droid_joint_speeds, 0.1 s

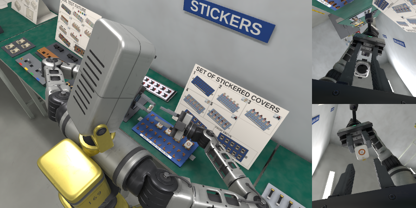R joints 56 53 -80 116 -3 43 -150, 318 -6 196, -21 96 17, -79 -7 -61, 39. L joints 65 70 -85 127 -13 32 -138, 326 58 183, 0 -100 -10, 78 -6 62, 29. Torso joints 376. Base. Camera -105 -349 899, 49 42 -76, 65 -76 0

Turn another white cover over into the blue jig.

[-0.26, -0.15, 0.13, -0.08, 0.20, 0.09, -0.19, 0.65, -0.33, -0.11, 0.18, -0.07, 0.38, 0.07, -0.31, 0.76, 0.000, 0.000, 0.000, 0.00]
